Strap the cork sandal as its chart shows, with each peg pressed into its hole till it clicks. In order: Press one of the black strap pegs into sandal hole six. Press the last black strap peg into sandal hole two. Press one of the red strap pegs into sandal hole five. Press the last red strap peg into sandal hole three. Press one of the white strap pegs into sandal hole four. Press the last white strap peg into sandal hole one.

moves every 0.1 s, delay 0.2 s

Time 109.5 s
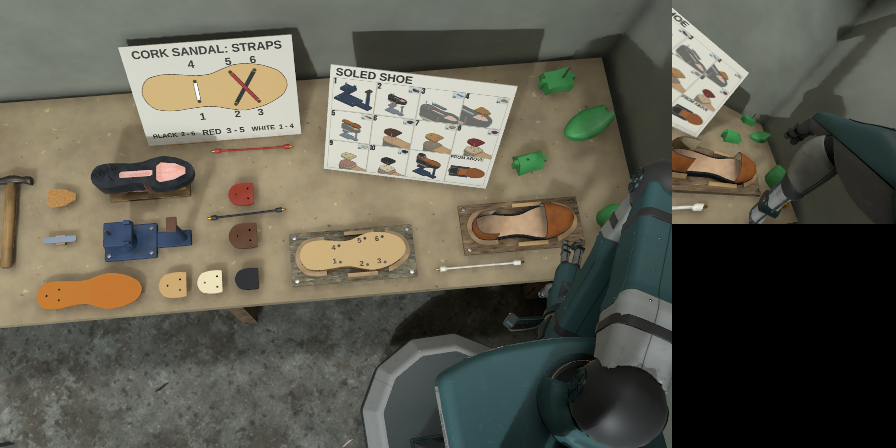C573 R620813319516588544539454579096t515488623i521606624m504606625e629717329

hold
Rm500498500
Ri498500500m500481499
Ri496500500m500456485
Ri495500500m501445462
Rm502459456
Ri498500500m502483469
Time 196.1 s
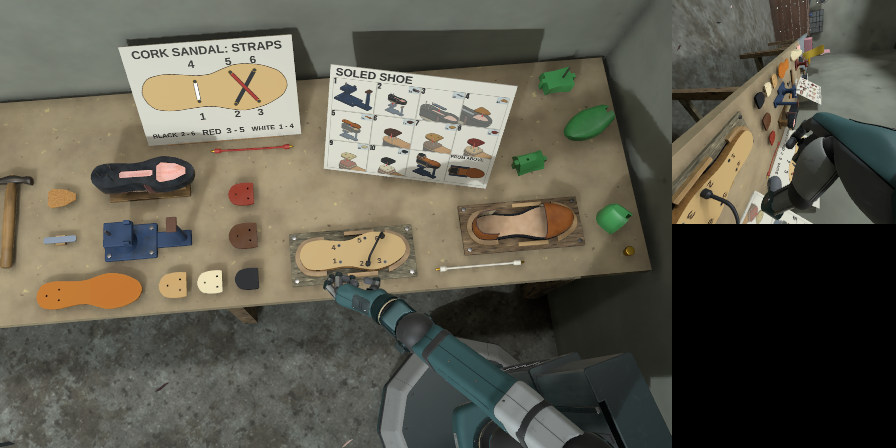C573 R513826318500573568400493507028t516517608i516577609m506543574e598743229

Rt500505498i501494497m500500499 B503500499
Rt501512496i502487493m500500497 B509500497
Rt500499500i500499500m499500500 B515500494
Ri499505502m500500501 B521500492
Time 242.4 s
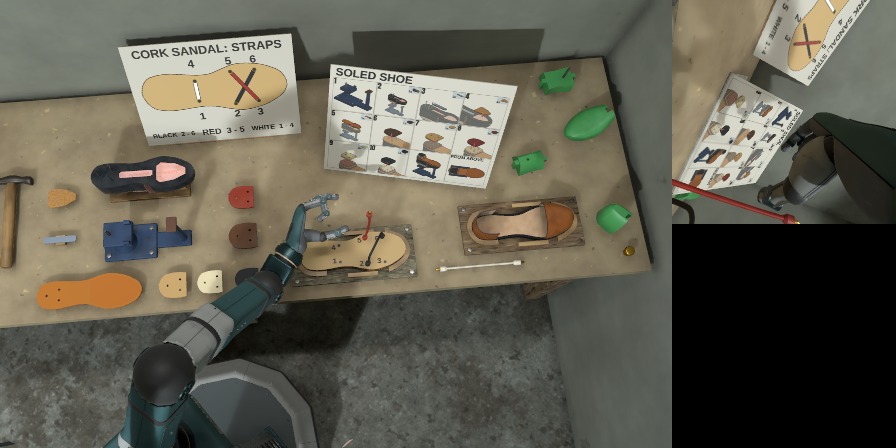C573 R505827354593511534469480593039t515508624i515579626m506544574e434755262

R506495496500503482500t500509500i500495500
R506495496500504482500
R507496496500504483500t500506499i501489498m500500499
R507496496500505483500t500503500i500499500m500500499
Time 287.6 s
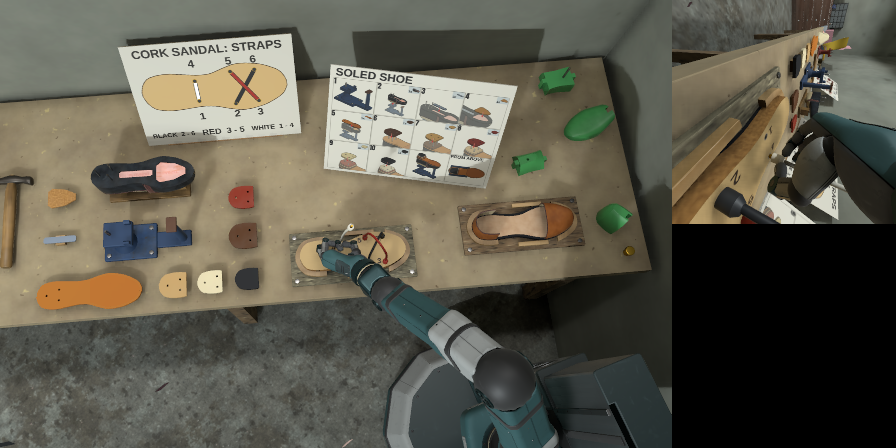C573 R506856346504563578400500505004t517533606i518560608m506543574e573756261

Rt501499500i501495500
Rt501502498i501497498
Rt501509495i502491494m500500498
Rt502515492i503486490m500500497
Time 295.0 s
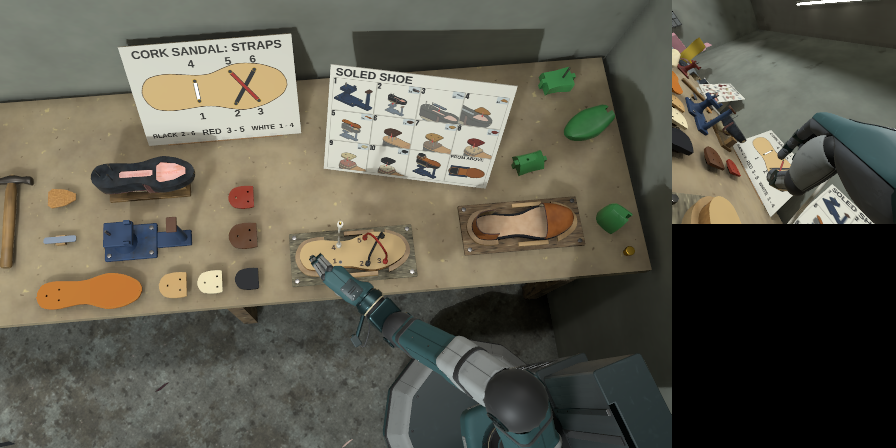C573 R495834327449560561447422533009t516529624i516563625m506543574e576751253

R503498502491501515500
R504498502491501515500
R505498502491500515500
R505497502491500516500
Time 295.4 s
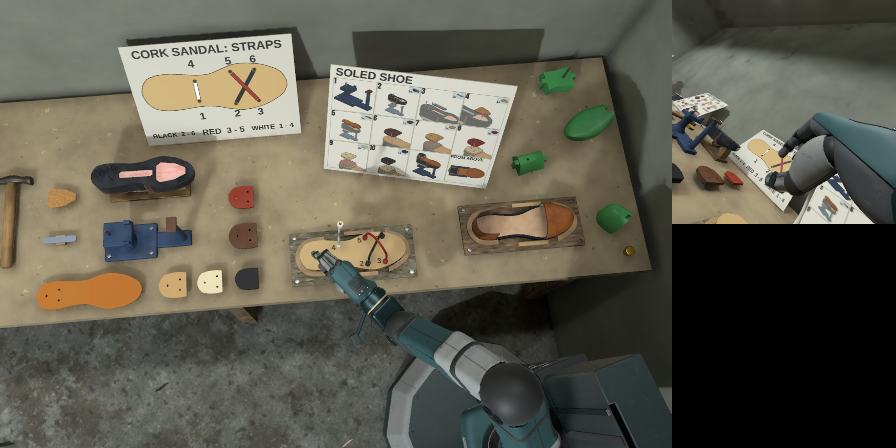C573 R495833328436556553467418546016t515525625i515568626m506543575e575753256

R505497502491500516500
R505498502492499515500
R505497502492499515500
R506497502491499515500
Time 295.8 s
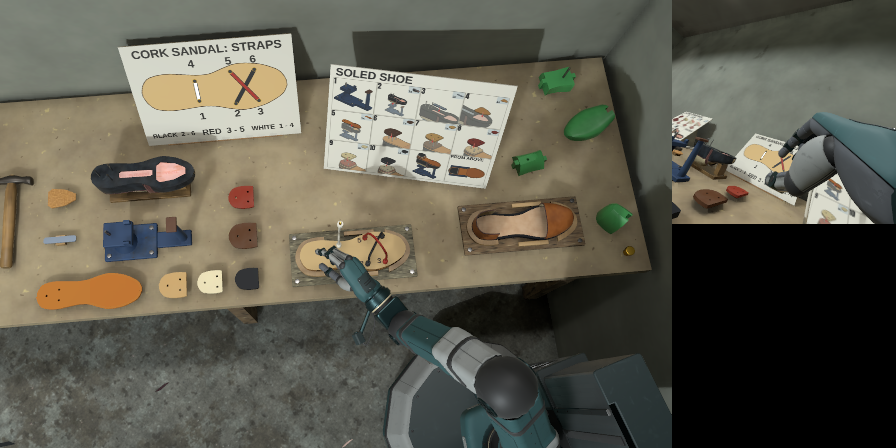C573 R497831328425547547484419557016t515525625i515568626m506543575e573754258

R507497502491499515500
R507497502492498516500
R507497501492498516500
R508497501492498516500
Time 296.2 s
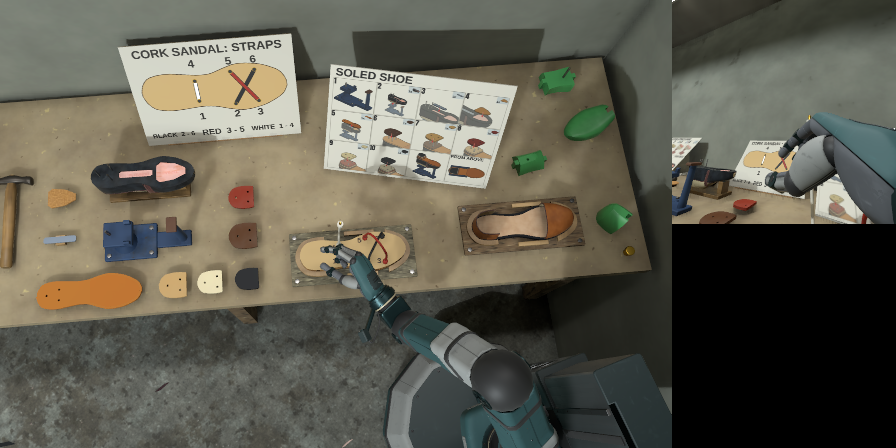C573 R499829328414533539503427568016t515525625i515568626m506543575e572756261

R509496501492497516500
R509496501492497516500
R509496501492497515500
R509496500493497515500
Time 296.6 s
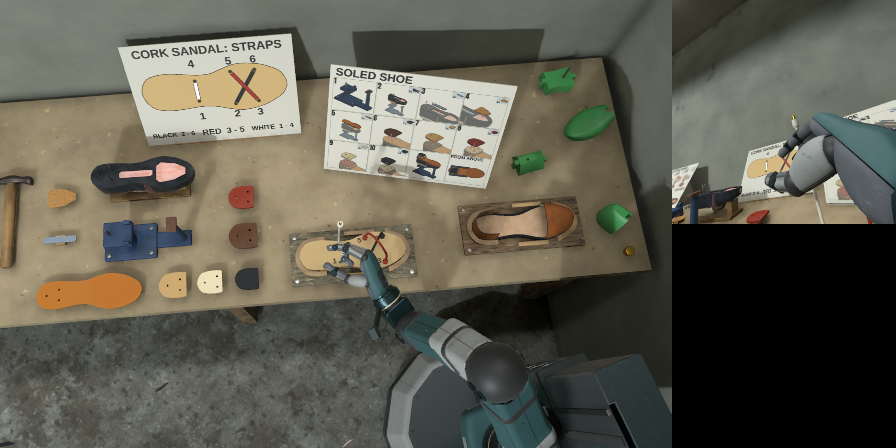C573 R502827328407515533517439577016t515525625i515568626m506543575e571758264

R509497500493496516500
R510497500492496516500
R511496500493496516500
R511497500493496516500
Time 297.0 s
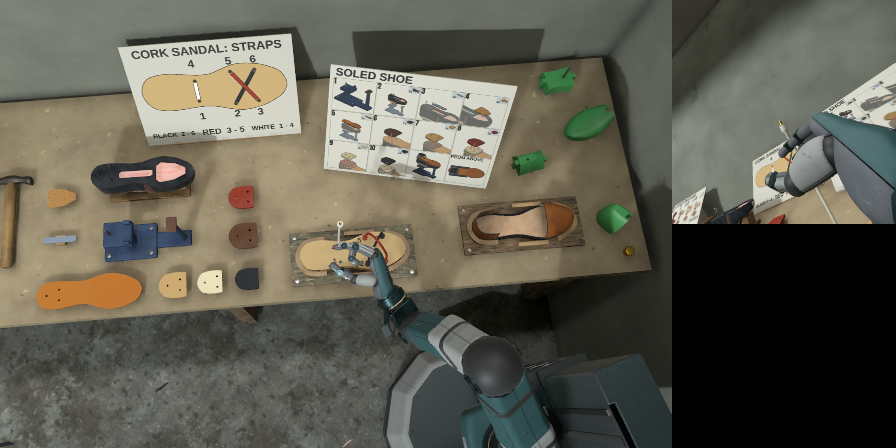C573 R506825328404496527526453585016t515525625i515568626m506543575e569760267

R511498501493495515500
R511497500493495515500
R511497501493494516500
R509497503493494516500
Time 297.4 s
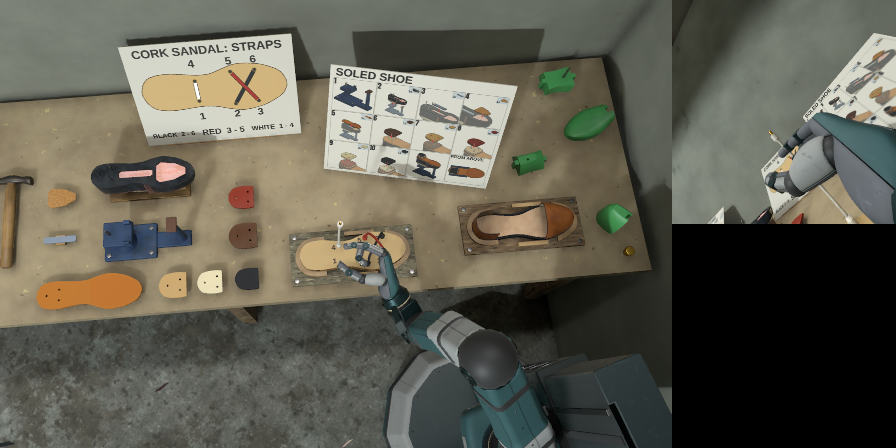C573 R511823328405476522529470591016t515525625i515568626m506543575e569762270

R506497507494494515500
R503497511494494515500
R498498518494494515500
R493498523495494514500
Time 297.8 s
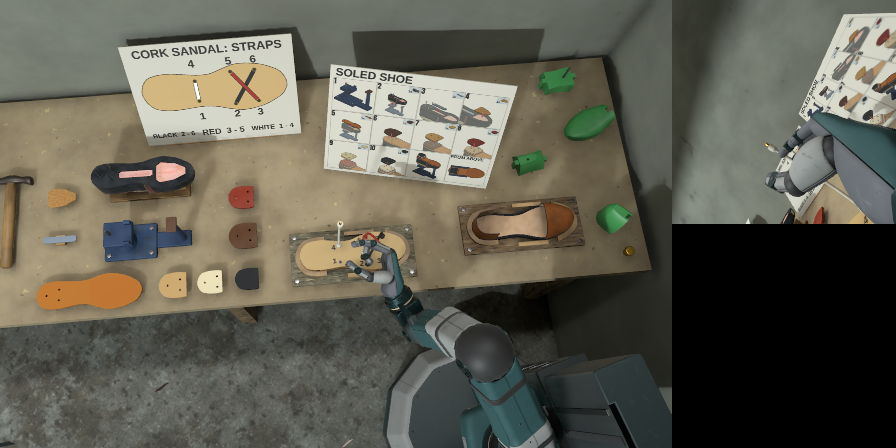C573 R515820329412456517526486596016t515525625i515568626m506543575e568765273

R492499522496495511500
R493499518496496508500
R497500510
R500500503499499501500
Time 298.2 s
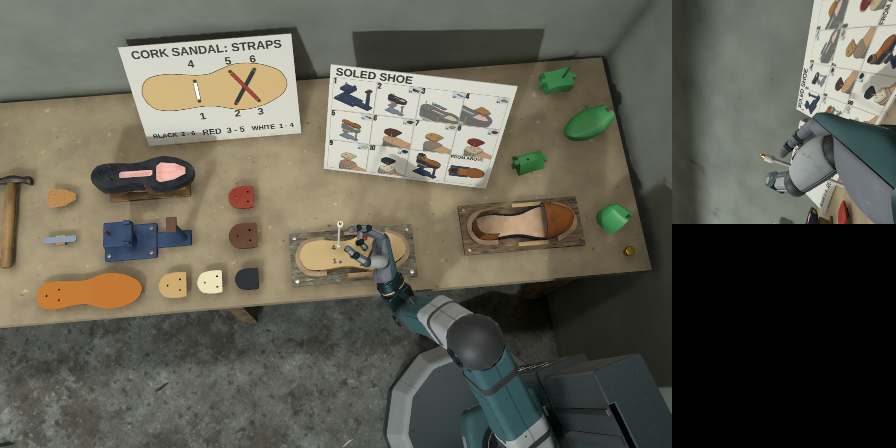C573 R513819337421440513518498598016t515525625i515568626m506543575e565770278

hold
R500499500500500500500
hold
hold
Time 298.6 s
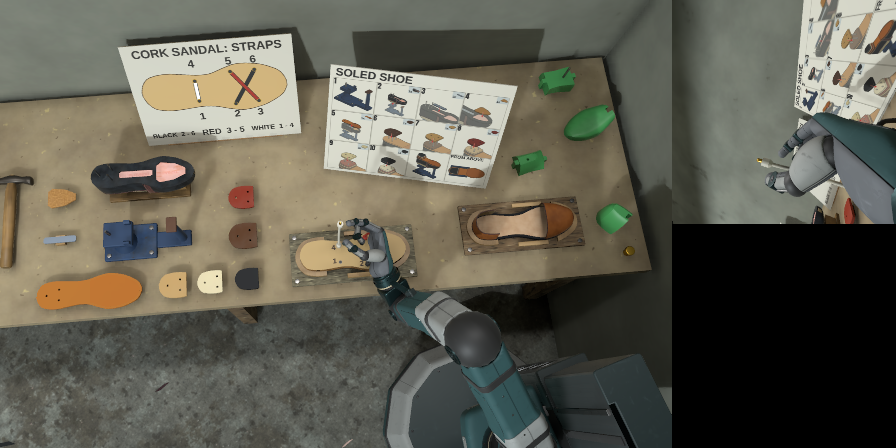C573 R512819340423437513516501599016t515525625i515568626m506543575e565771279

R496493505501500500500
R491486509
R490485507501500500500
R492489503
R496494501
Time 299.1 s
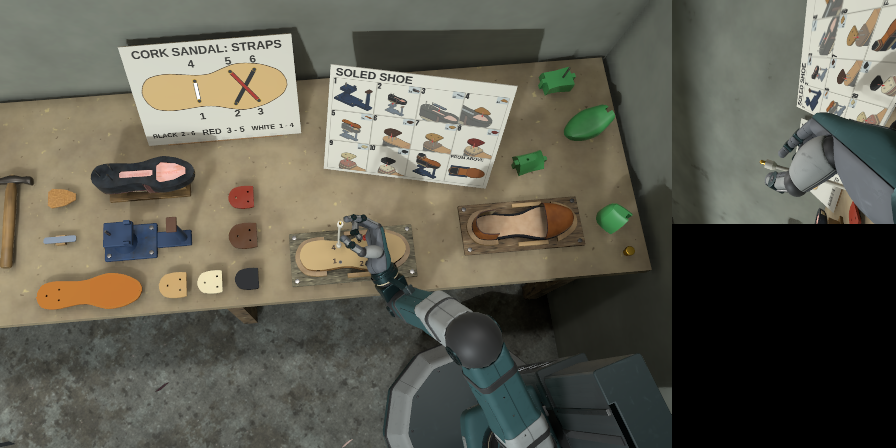C573 R510816342423437512516500599016t515525625i515568626m506543575e565770278

R499498501500500500500
R500500500
hold
Rt500507500i500494500
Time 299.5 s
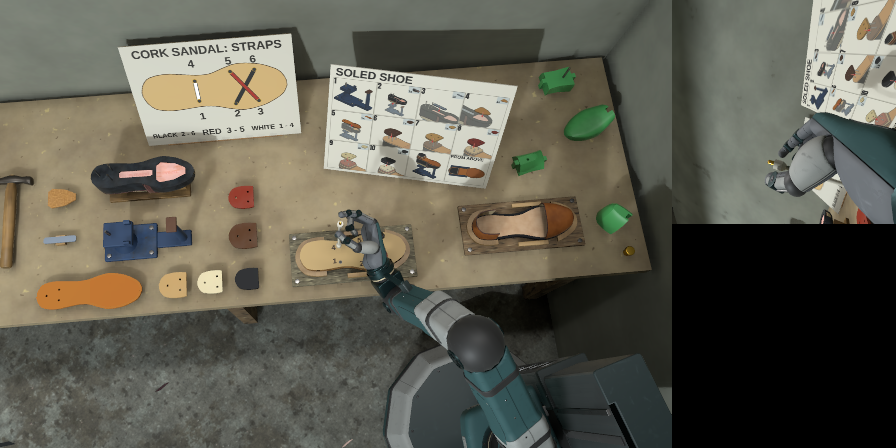C573 R508812343423437511515499599016t515525625i515568626m506543575e565769277

hold
Rt500507500i501493500
Rt500506500i501493500
Rt500505500i501494500
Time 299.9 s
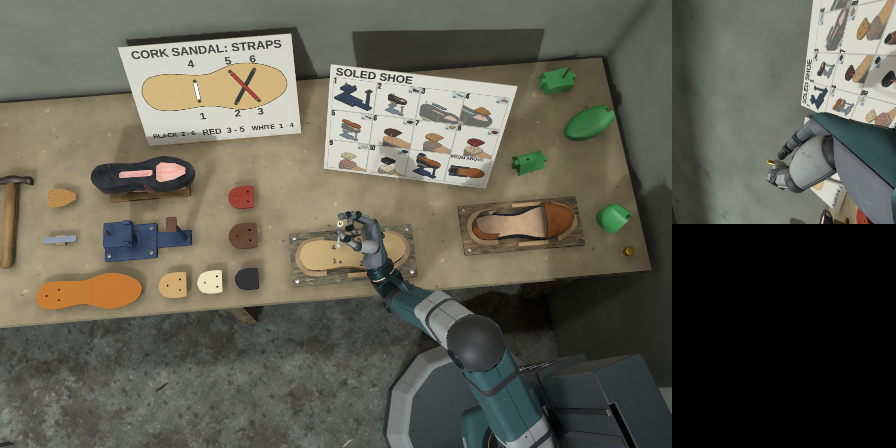C573 R508813343423437511515499599008t515531625i515563626m506543575e565769277

Rt500506500i501493500
Rt500504498i500495498
Rt501510496i502489496m500500497
Rt502516494i503484493
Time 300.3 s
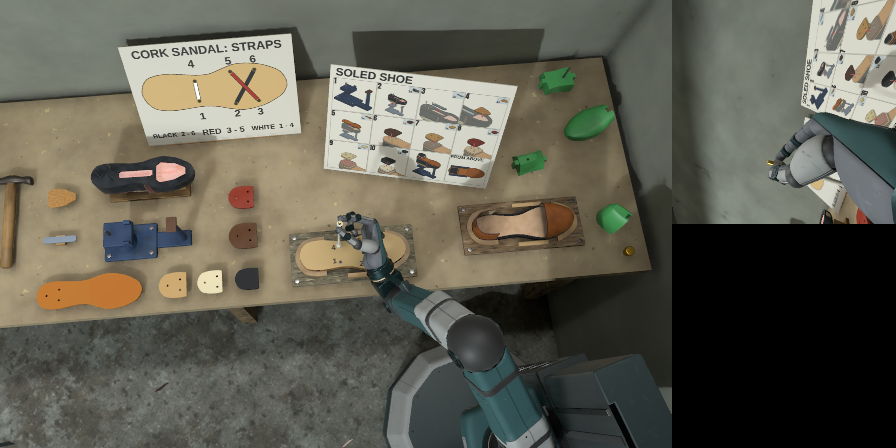C573 R508813343423437511515499599002t515534625i516559627m506543575e565769277

Rt502517494m500500497
Rt501518494i502484493m500500497
Rt502518494i502484494m500500497
Rm500500497
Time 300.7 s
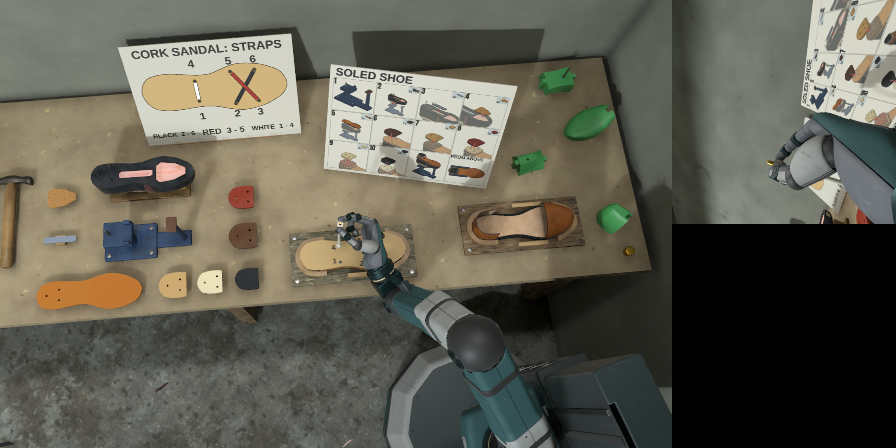C573 R508813343423437511515499599000t515535624i517557626m506543571e565769277

Rt502517494m500500497
hold
R500500500500501499500t503520493i503480492m500500497
R499500502502503496500t504529487i505471485m500500497
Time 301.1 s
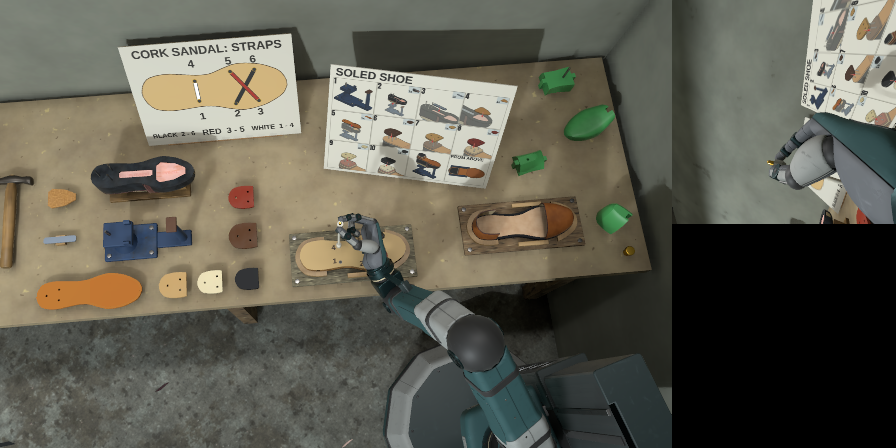C573 R508813343423437511515499599000t515536624i517558626m507544568e565769277

R497500503504505492500t504530486i504470484
R494500503507507489500t505530486i503470484m500501498
R491500503509508487500
R489502502509508487500
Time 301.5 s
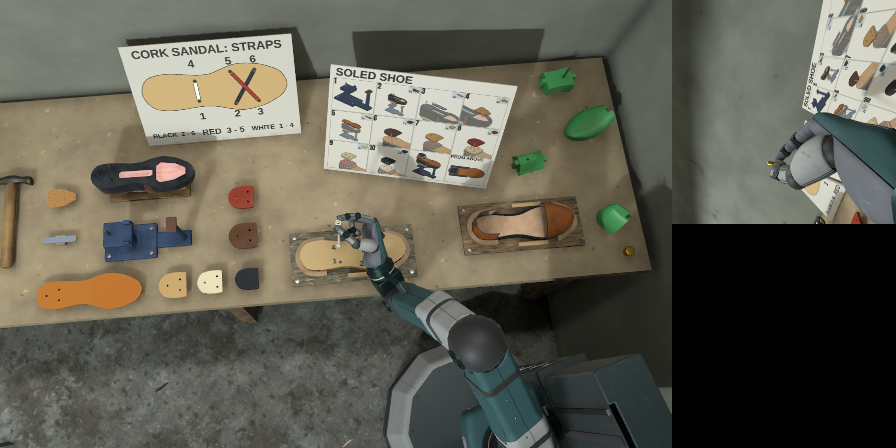C573 R507813344419443513521493598000t514536624i517557626m507544564e566769276

R488502500510508487500
R487503499511508487500
R486503498511508487500
R486503497511508487500
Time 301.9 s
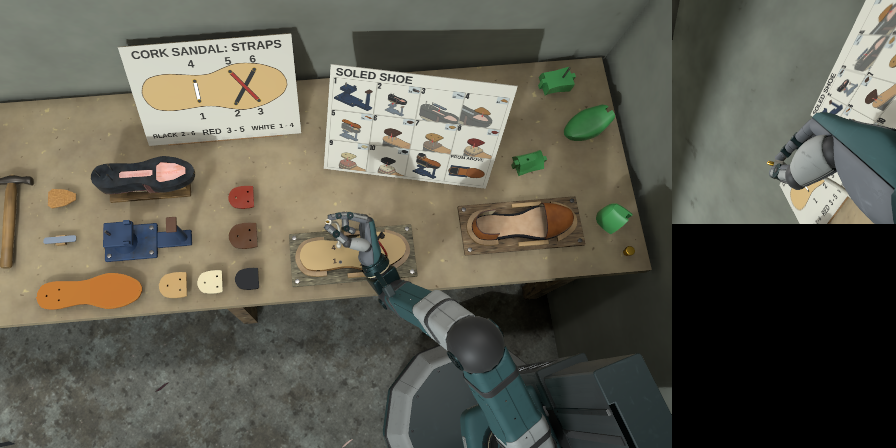C573 R501814345411458517529474592000t514536624i516557625m507545563e565769276

R486504496511507487500
R486505494511507487500
R487505493511507487500
R488504493510507487500
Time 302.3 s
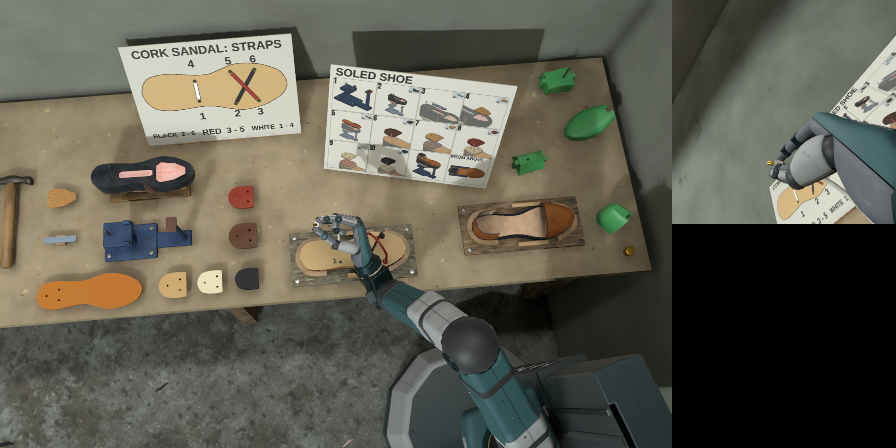C573 R495816344406473522533453582000t515536624i516557625m507545563e563770276

R488505492510507487500
R489506490510507486500
R490506490510507486500
R492506489510506486500
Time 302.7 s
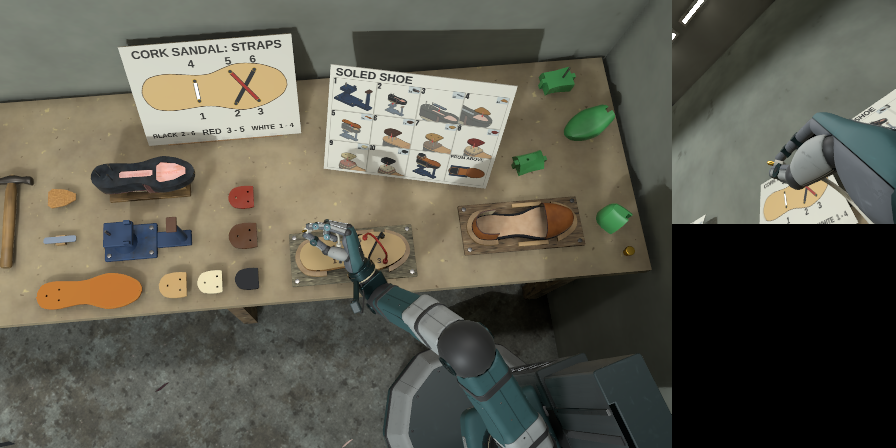C573 R490819341405488529529434569000t515536624i516557625m507545563e561770274

R493508488509506486500
R494508488509506485500
R496508488509506485500
R498509487509506485500t506531486m500501499
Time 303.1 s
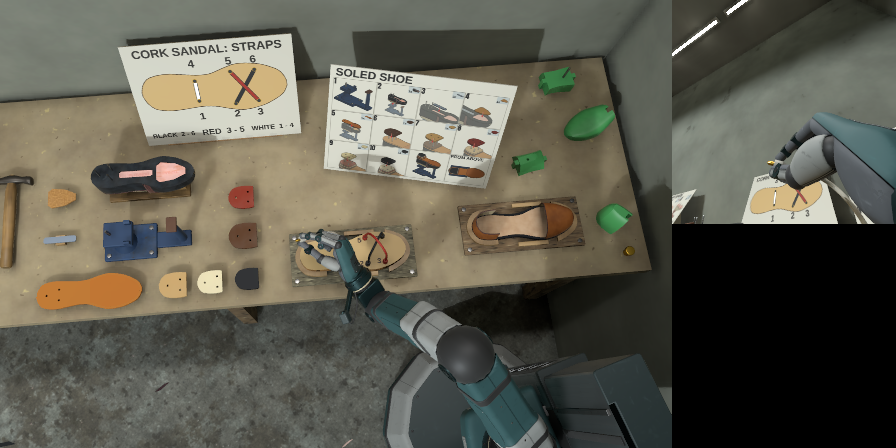C573 R487823336408504538520420556000t515536624i516557625m507545563e561769272

R498510487509505485500
R500510488509505485500
R502511488509505485500
R503511487509505485500
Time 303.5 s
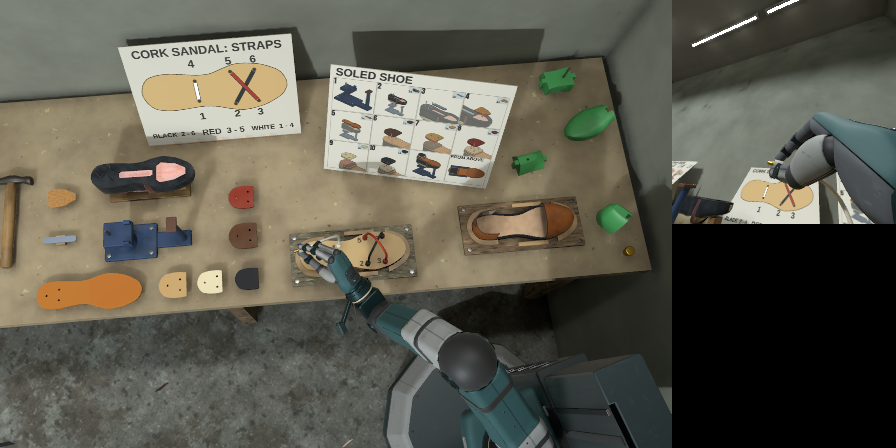C573 R486828332414519548504410543000t515536624i516557625m507546563e561766269

R504512487509504485500
R505513488508504484500
R506513489508504484500
R507513489509504484500
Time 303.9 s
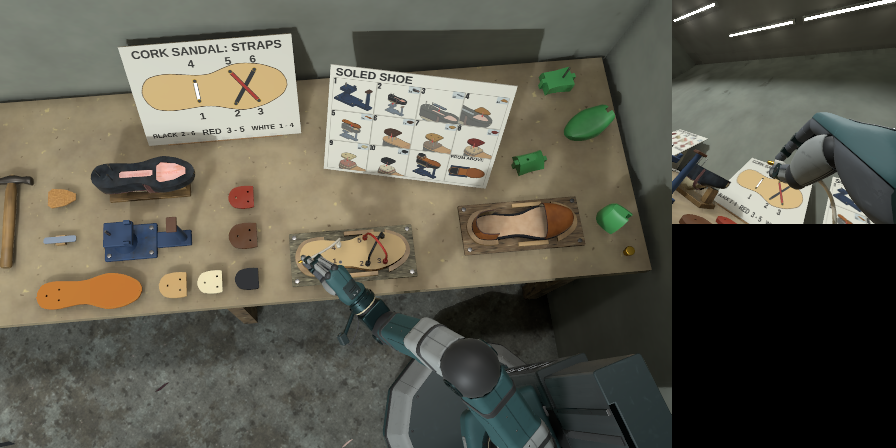C573 R488833327424530557485406531000t515536624i516557625m507546563e561764266

R508514489509503484500
R508514490509503484500
R509514491509503484500
R510514491509503484500
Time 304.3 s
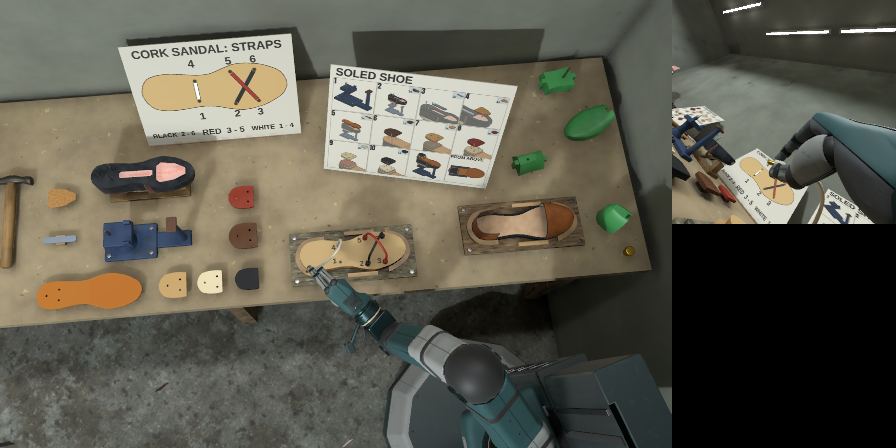C573 R492840322436539566464409519000t515536624i516557625m507546563e563762264

R510514492508502484500
R510514493508502484500
R510513494508502484500
R510512496508501484500
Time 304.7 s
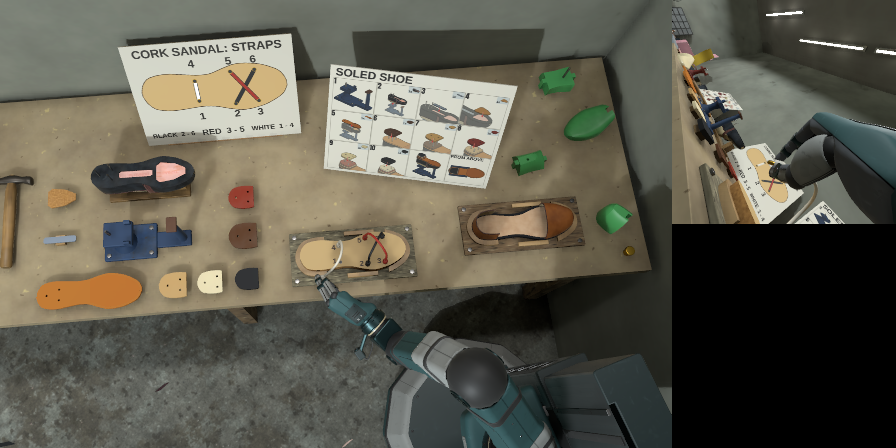C573 R497846319449544574443419509000t515536624i516557625m507546563e563761262

R510511497508501484500
R509510499507501483500
R508509500507500483500
R507507502506500483500
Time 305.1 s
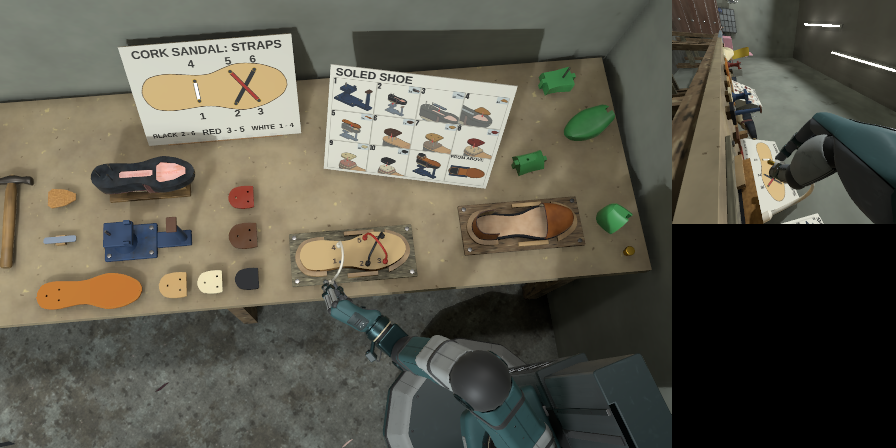C573 R502852317462545581424434501000t515536624i516557625m507546563e564760261

R506505505505500482500t507531485i506471485
R505503507504500482500
R504500510503500482500
R504495515500500482500
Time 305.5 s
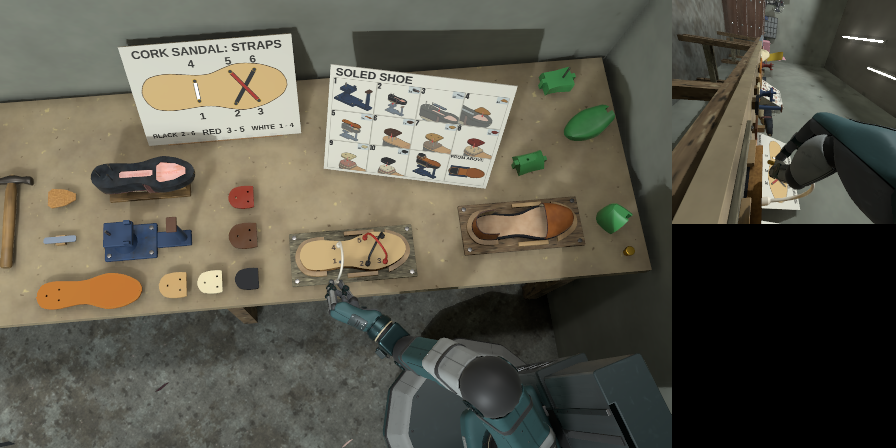C573 R505855319474546585410457496000t515536624i516557625m507546563e568757258

R504490519496501483500
R503484522492502486500
R502483524490503489500
R501496517493503493500
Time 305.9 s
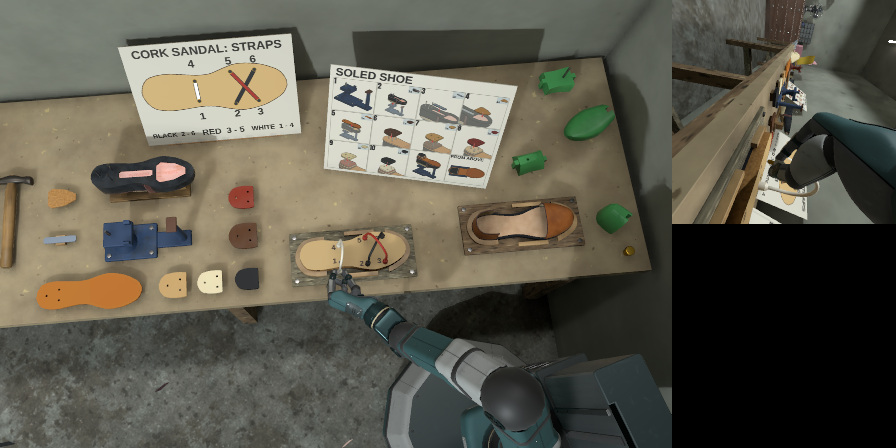C573 R507853324486551585402479496000t516536624i516557625m507546563e575752253

R501510508496501497500
R500510503
R500503501500500500500
hold
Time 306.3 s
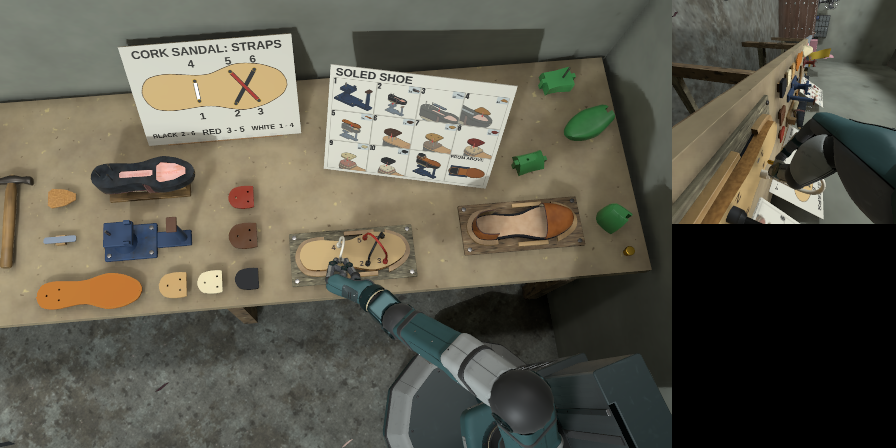C573 R507852331495561579400491501000t517536624i516557625m507546563e578751252

hold
R500502501500499497500
R500504501500498495500t504530486
R499505501500498495500
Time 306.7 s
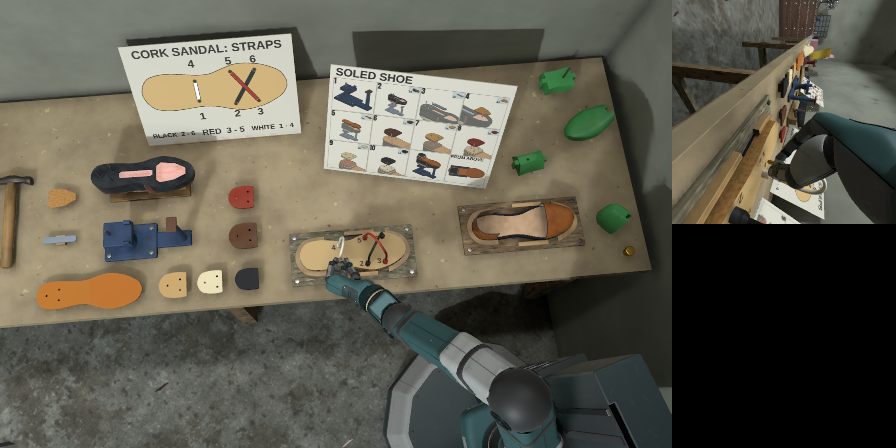C573 R507852332496561579400492501000t517536624i516557625m507546563e578751253

R499504501500498496500
R500504500
R500503500500500499500
R500502500
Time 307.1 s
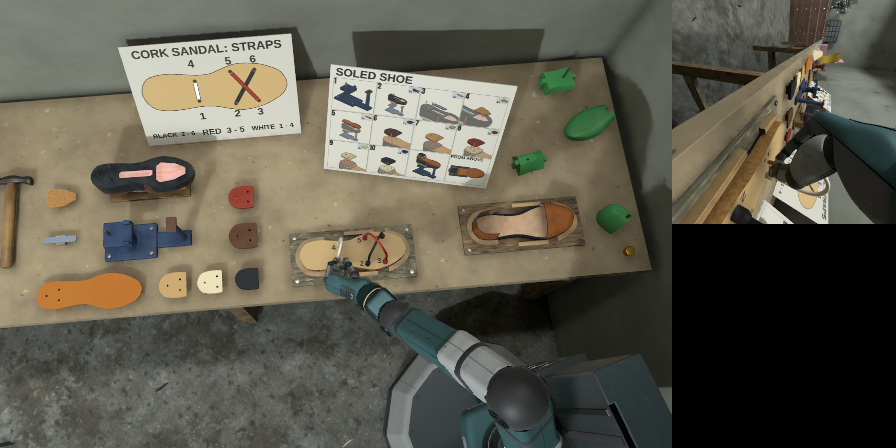C573 R507854332498561579400499498000t516536624i516557625m507546563e577751254

R500502500
R500502500
R500502500500500501500
hold
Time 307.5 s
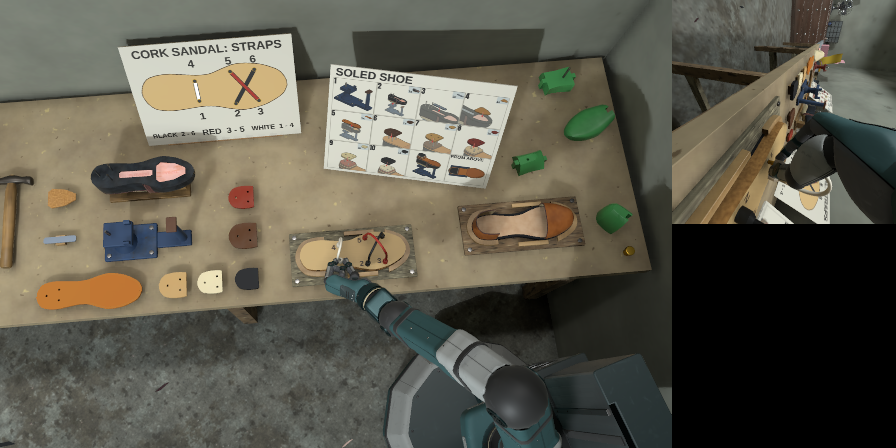C573 R507855332498561579400499498000t516536624i516557625m507546563e576752254

hold
hold
R500502501500501502500
R501503501500502503500
R501503500500502504500
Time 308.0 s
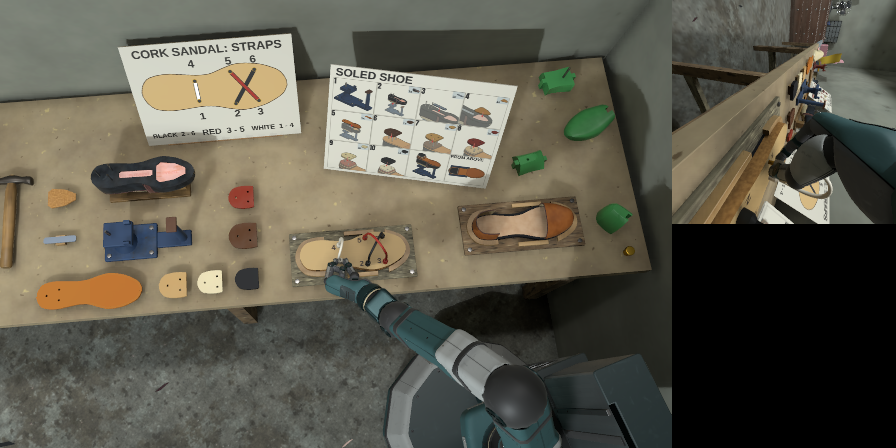C573 R507856332497561579400498498000t516536624i516557626m507546563e576752254

R500504500500502504500
R500505500500502504500
R500505501500502504500
R500505501500502504500
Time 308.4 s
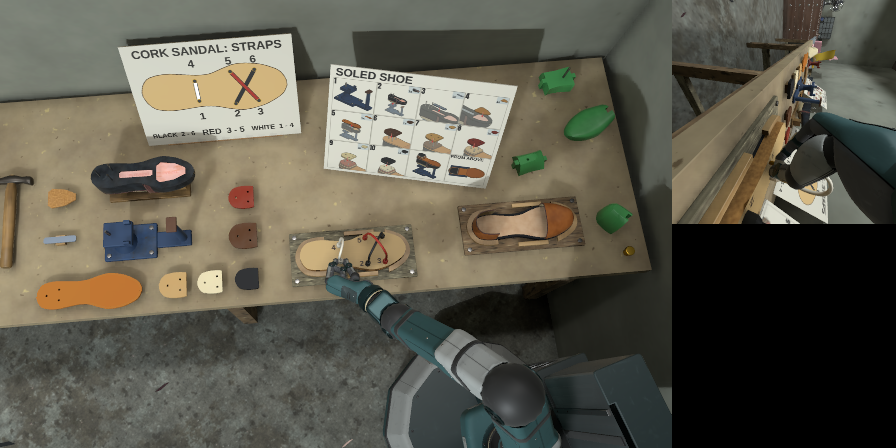C573 R507856332496560580400493500000t515536624i516557626m507546563e575752255

R500505500499501503500
R500505500499501502500
hold
hold
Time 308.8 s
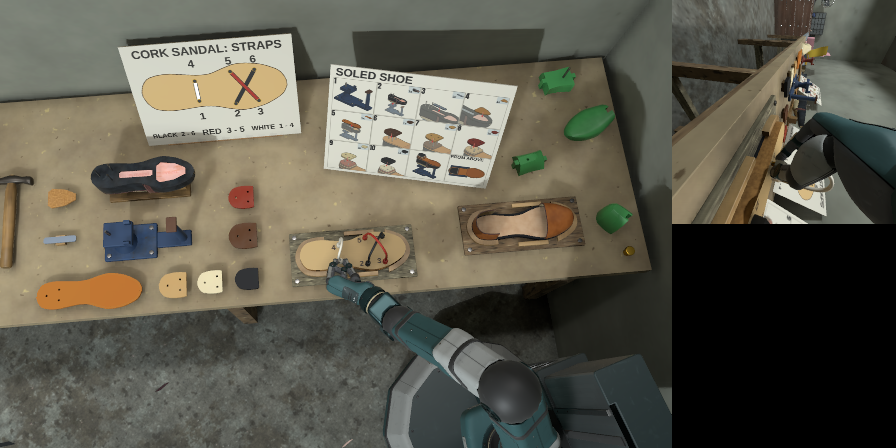C573 R507857332494560580401487503000t513537624i516557626m507546563e574753256

R501502501t507523491i505477490
R500501500t502508498i501492498
R500501500t500499500i500501500
R500500501t500497500i500503500
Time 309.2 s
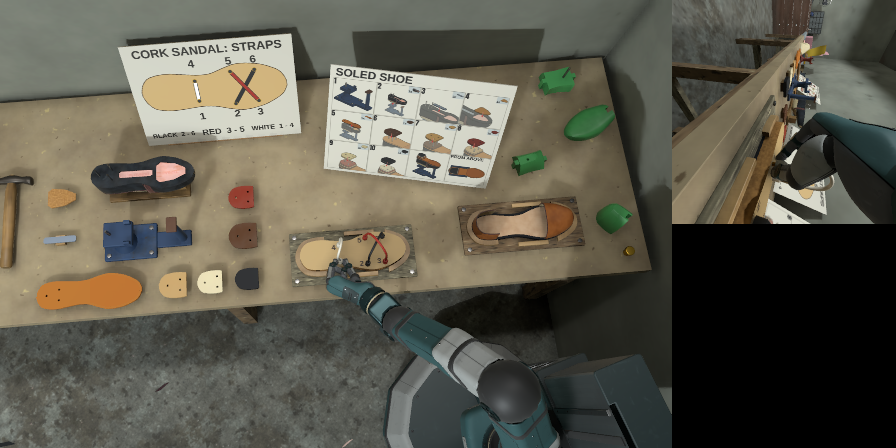C573 R507857332494560579401486503000t513537624i516558626m507546563e574753257

R500498501497500497500t500495499i500504499
R499494501494500494500t501492500i499507499m500498504
R499492501493500493500t502494500m500497505
R498492501493500493500t502497501i500503500m500499505
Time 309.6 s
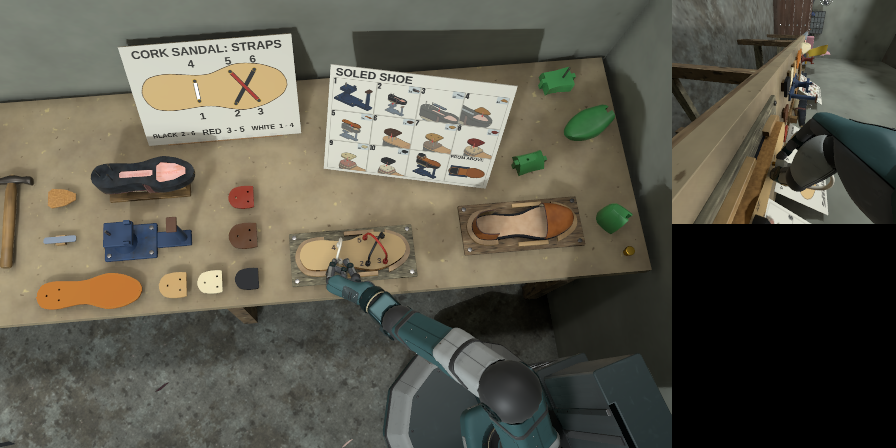C573 R507857332495562578401488503005t513533624i516561626m507546563e575753256

R498493501495500494500m500500503
R499496500496500496500i500499500m500500502
R500498500m500500502
R500499500m500500502
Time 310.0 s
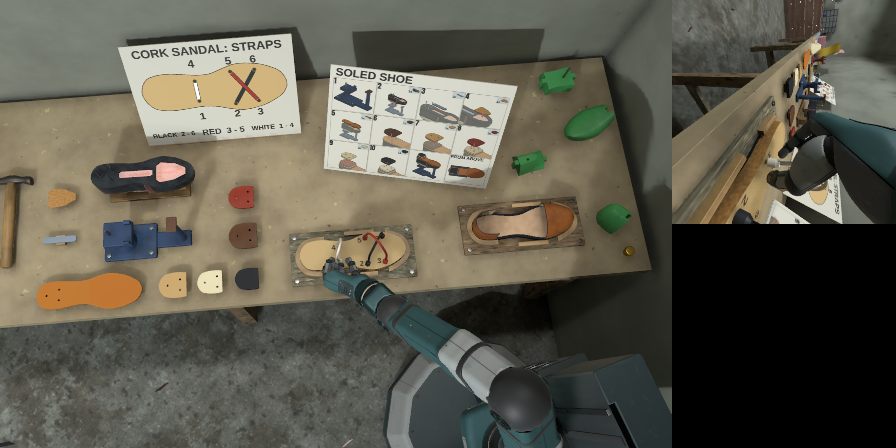C573 R507854332501569572400498504012t514528624i515567625m507543568e578751253

Ri500499500m500500502
Rm500500502
Rm500500502
Rm499500502
R499500500m499500502
Rm500500502
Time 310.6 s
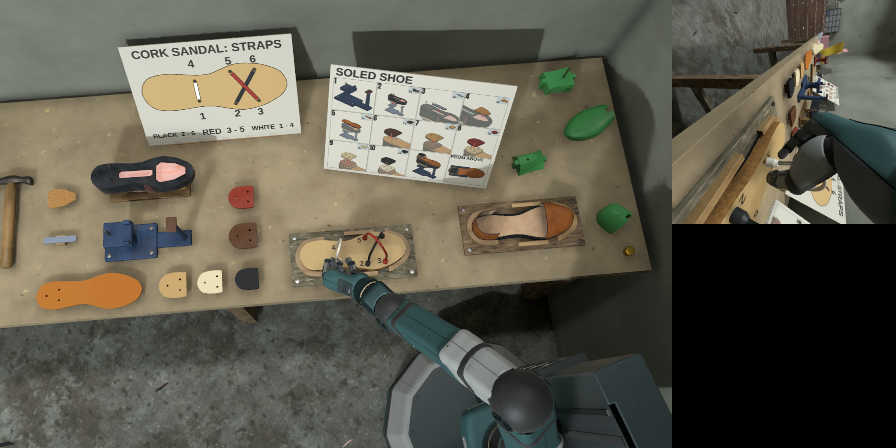C573 R507854332502571571400500504011t515528625i515565625m507543572e578751253

Rm500501502
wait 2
Rt500506500i500496500
hold
Rt500506500i500495500
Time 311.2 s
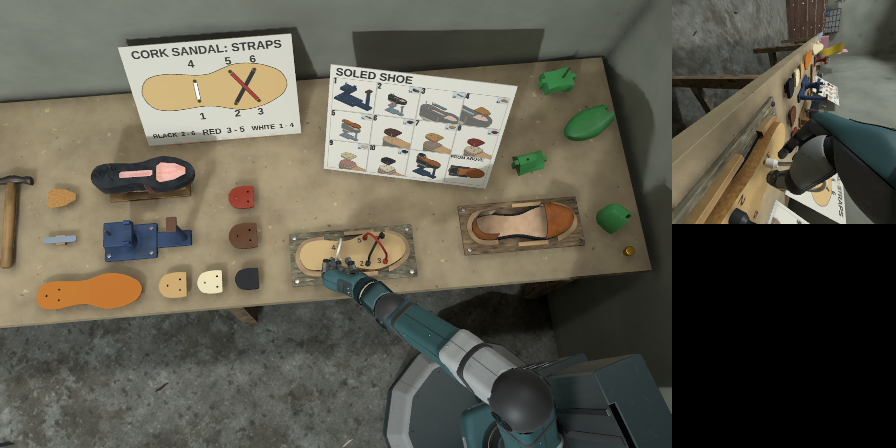C573 R507854332502571571400500504012t515528625i515565625m506544574e578751253

Rt500505500i500495500
Rt500505500i500495500
Rt501505500i501495500
R499501500t500502499i500497500
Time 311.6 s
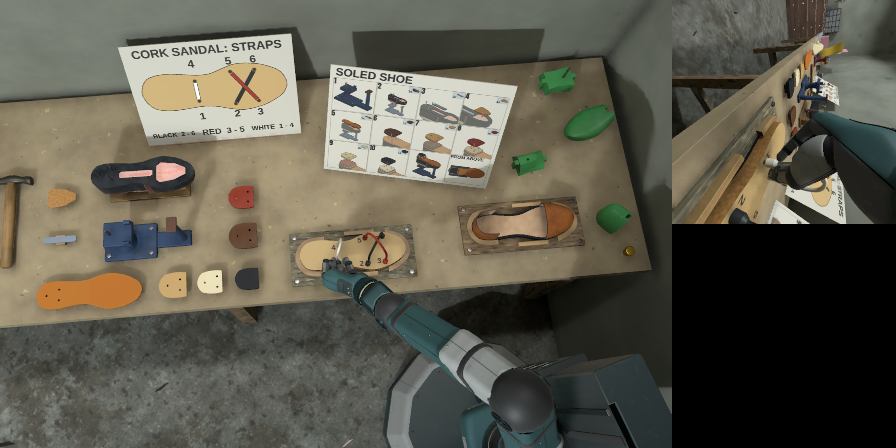C573 R507854332502571571400500504002t515535625i516560625m506544574e578751253

Rt502512496i502489496m500500498
Rt503524490i504478490m500500497
Rt505536482i507467481m500500497
Rt505536482i506467481m500500497
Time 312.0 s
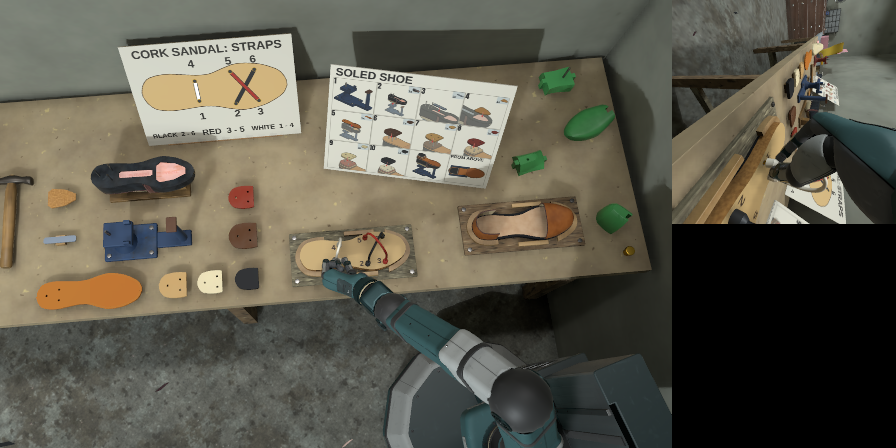C573 R507854332502571571400499504000t514536625i516557626m506544574e578751253

R500501499t505535482i506467481m500500497
Rm500500497
Rm500500497
Rm500500497
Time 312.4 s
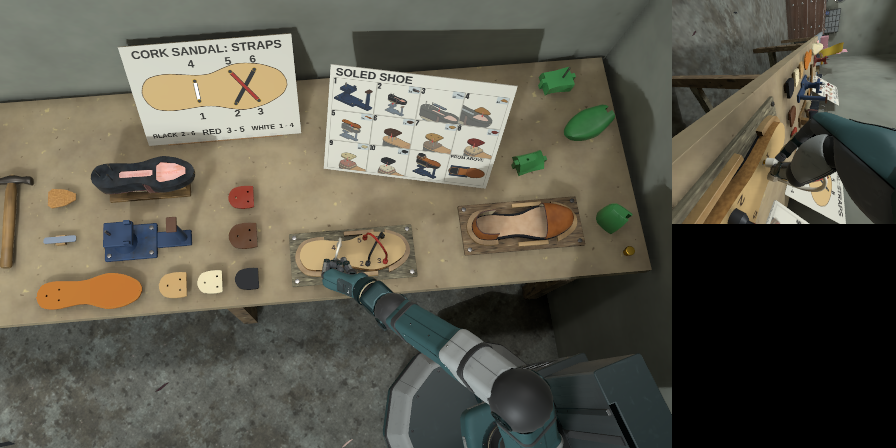C573 R507853332502571571400499504000t514539624i516556625m506544570e578751253

R500502500500502503500
R501504500500504507500m500500497
R501505500500504509500
R501507500500504509500
